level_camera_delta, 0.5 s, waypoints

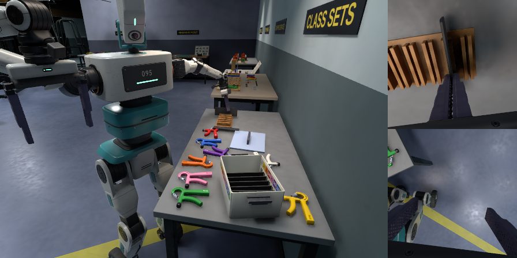R -342 220 507, 0 100 0, -70 0 -72, 128. L 264 537 1597, 23 97 -5, 21 0 98, 3. Base. Camera 606, 0 40 92, 100 1 0

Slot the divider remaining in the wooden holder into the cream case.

R500500500 L495427458504516502497 B500500500
